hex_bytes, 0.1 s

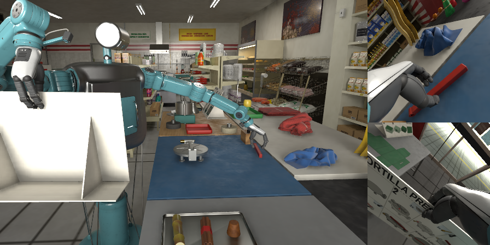R -376 96 646, 0 96 28, 1 28 -96, 0, tips 15 40 124, 23 52 125, 7 52 125. L 429 470 1403, 0 100 0, -99 0 11, 36, tips 15 -21 124, 24 -72 125, 6 -73 125. Base. Camera 504, 0 23 97, 100 1 0

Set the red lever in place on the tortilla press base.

800800800800800800FF080080080080080080080080080080080082E8008008009F0800800800800800800800800800800800800
